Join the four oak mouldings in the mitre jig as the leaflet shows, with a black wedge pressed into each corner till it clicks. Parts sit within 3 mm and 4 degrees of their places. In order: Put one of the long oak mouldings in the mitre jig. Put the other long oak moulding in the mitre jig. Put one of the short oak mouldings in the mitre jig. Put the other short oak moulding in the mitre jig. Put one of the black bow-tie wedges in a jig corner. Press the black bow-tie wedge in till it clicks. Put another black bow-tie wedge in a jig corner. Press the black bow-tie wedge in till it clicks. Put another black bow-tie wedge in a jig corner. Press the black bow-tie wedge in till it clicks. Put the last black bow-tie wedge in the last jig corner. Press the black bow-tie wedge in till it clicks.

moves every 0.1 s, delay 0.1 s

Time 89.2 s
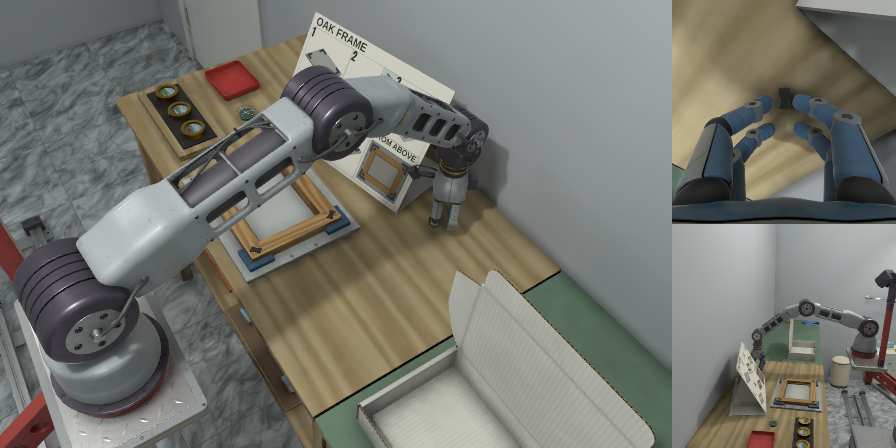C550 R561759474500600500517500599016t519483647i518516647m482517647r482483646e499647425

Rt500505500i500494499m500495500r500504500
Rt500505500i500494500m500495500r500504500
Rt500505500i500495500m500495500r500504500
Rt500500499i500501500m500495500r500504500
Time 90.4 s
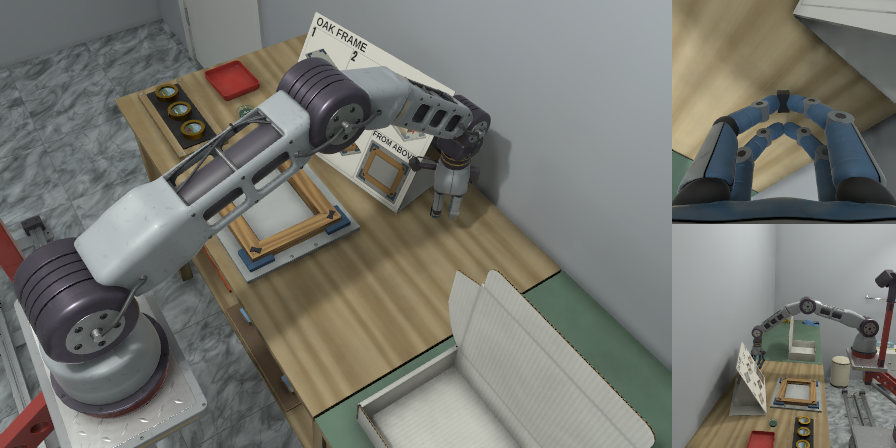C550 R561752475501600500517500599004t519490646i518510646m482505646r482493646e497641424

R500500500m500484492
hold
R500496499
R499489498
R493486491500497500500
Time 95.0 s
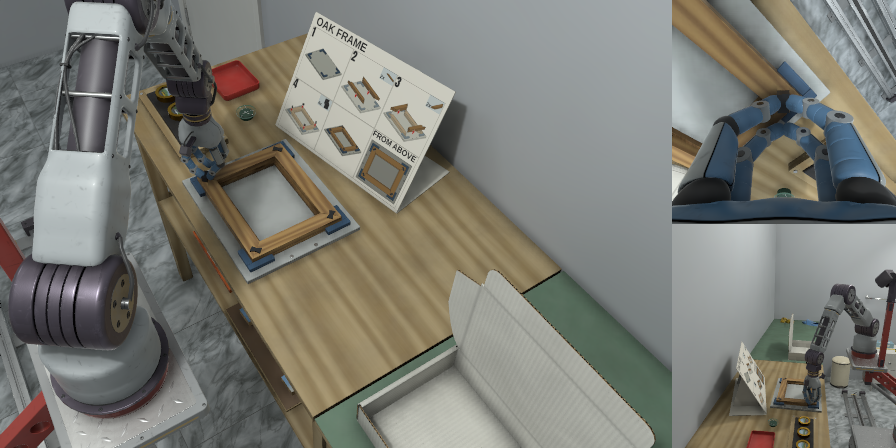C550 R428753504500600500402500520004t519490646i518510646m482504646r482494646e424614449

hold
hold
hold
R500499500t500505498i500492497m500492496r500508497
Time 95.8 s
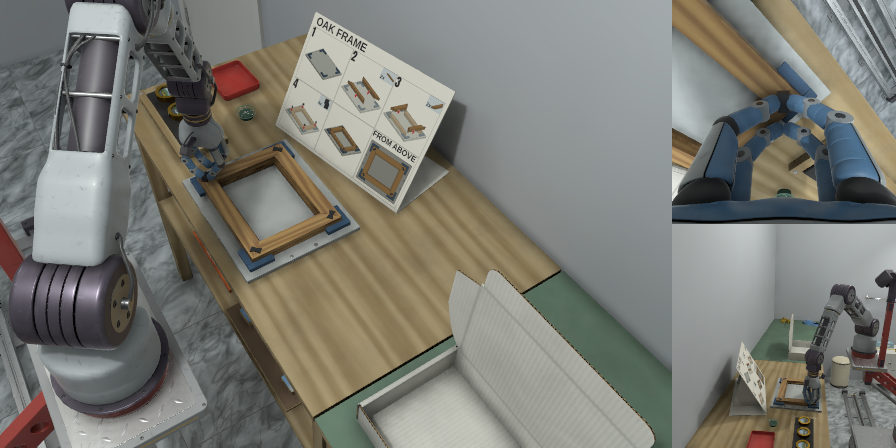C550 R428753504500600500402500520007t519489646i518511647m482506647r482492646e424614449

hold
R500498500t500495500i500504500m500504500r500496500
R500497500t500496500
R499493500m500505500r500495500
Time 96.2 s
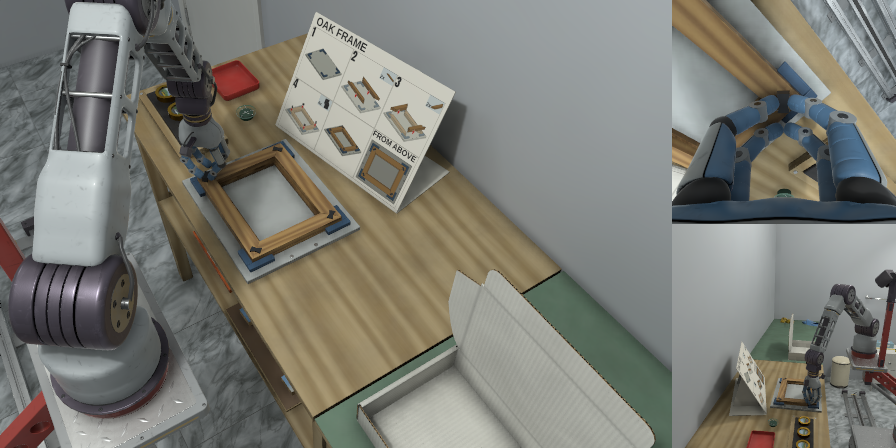C550 R428753504500600500402500520012t519485646i518513646m482508646r482490646e424614449

R497491501m500506500r500496500
R493492502m500506500
R490497502t500500501r500498501
R491502502
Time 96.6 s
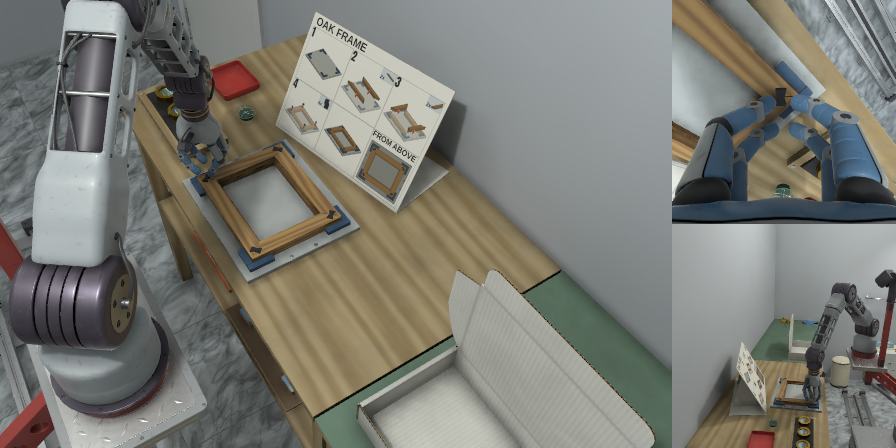C550 R426750505500600500402500520016t519484646i518515646m482515646r482485646e422612448

R495506501
R498511501
R499513500
R500513500
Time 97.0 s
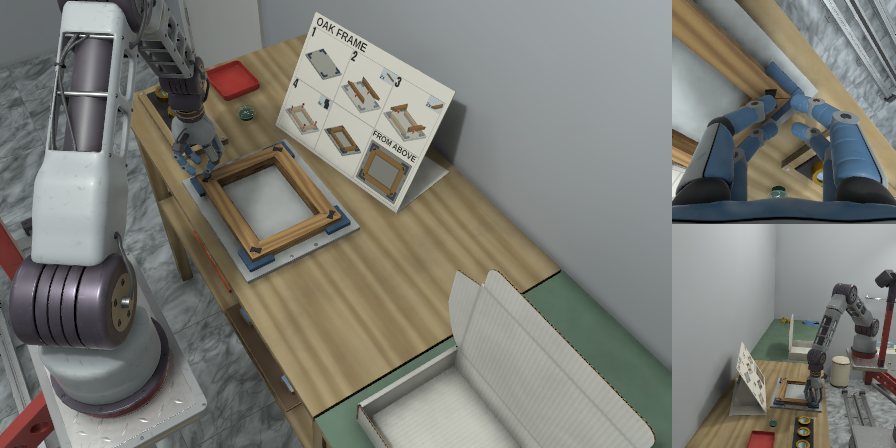C550 R424753505500600500402500520016t519484646i518515646m482516646r482484647e422614450

R500514499
hold
hold
Rt500497503
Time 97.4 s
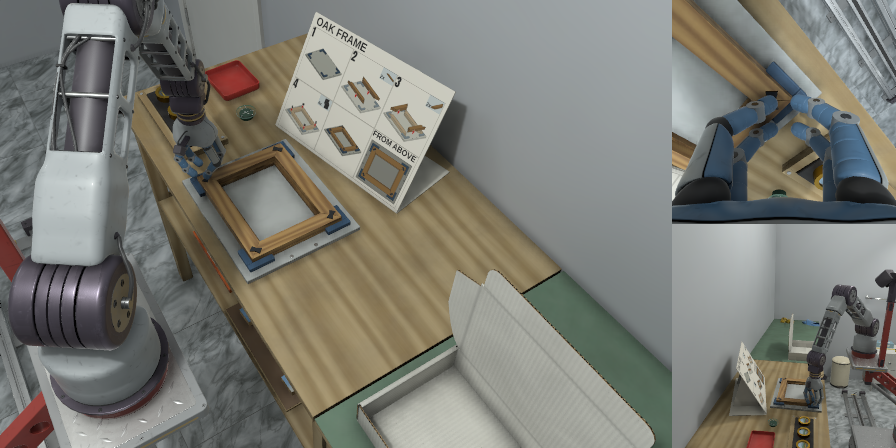C550 R424753505501600499402501520014t519486645i518515646m482516646r482484647e421615450

hold
R498512500t499497504
R498508500t499496504
R498501500
R499490499t499490503i500505500m500505500r500495500
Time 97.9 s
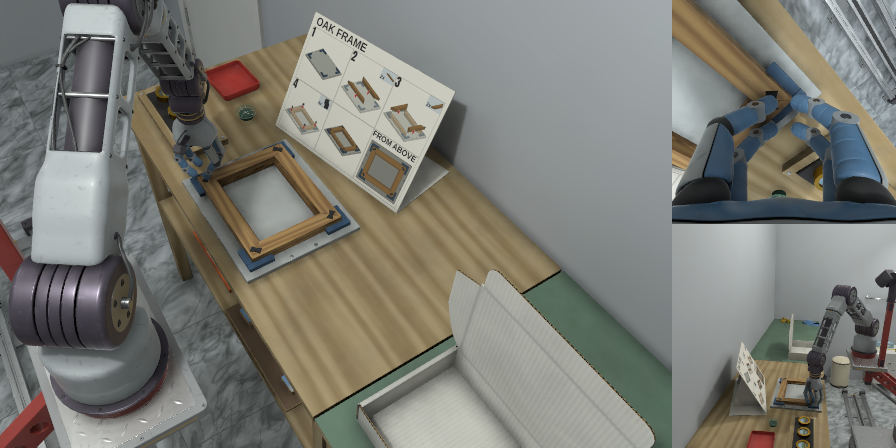C550 R424753505501600498402501520014t518485646i518515646m482516646r482484647e421615450

R499476499t500486502i500509500m500508500r500491500
R500464494t500488500i500511501m500511501r500489500
R499459486t501492498i500512500m500511500r500488500
R499460478t500493498i500512500m500512500r500488500
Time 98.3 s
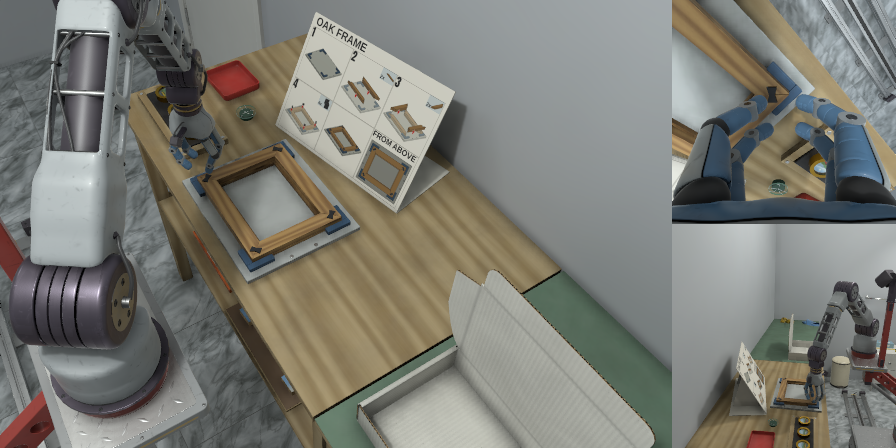C550 R424743503500600500402500520038t518471648i518524647m482525647r482475647e421605443

R498461471t500492499i500512500m500512500r500488500
R499465468
R499469469
R499475475
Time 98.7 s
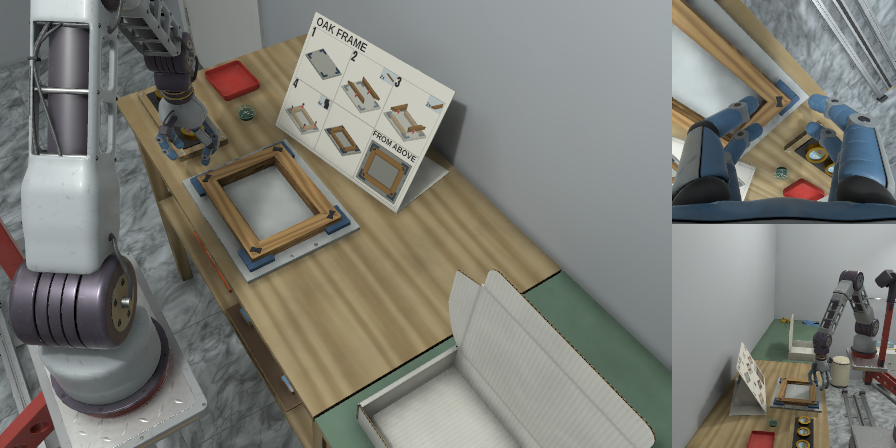C550 R423728492500600500402500520058t518463647i518537647m482537647r482463647e421592430

R499482482
R499489489
hold
hold
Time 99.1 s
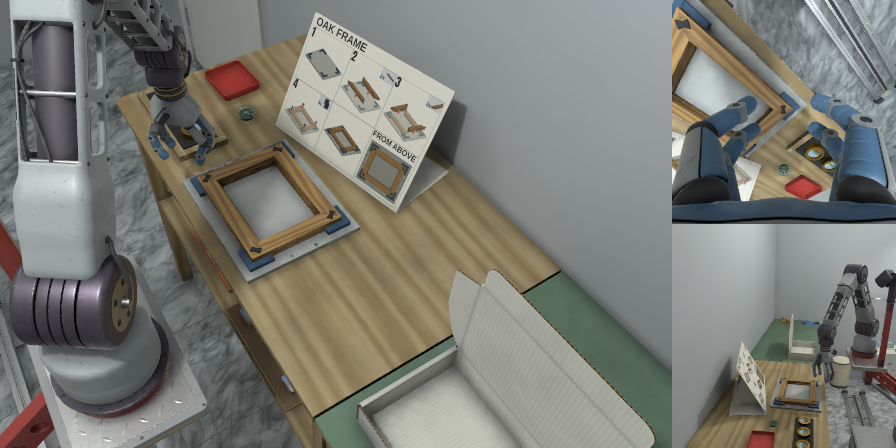C550 R423721485500600500402500520060t518462647i518538647m482538647r482462647e420587424

hold
R500500500
hold
hold
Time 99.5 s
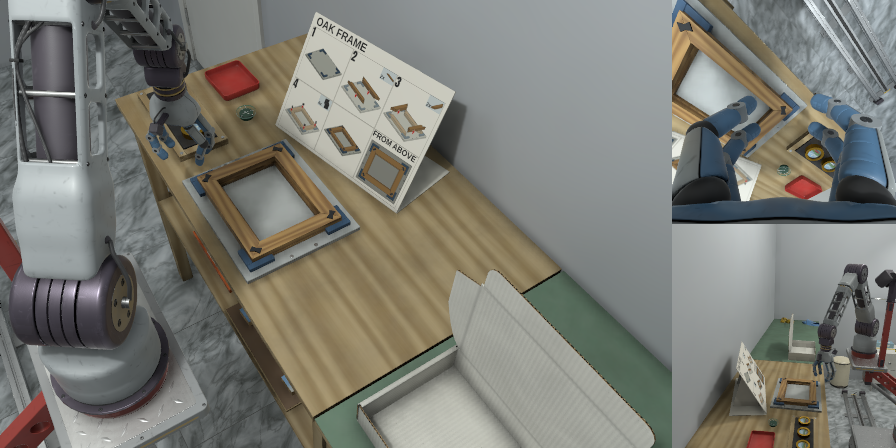C550 R423721485500600500402500520060t518462647i518538647m482538647r482462647e420587424

hold
hold
hold
hold
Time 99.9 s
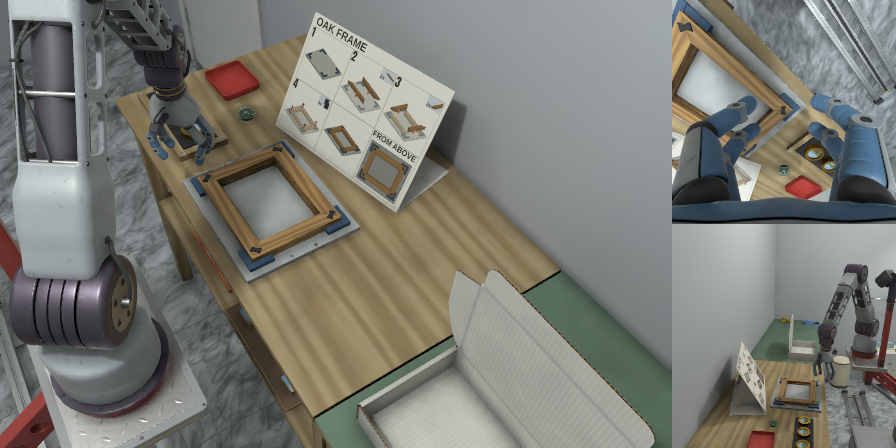C550 R423721485500600500402500520060t518462647i518538647m482538647r482462647e420587424

done
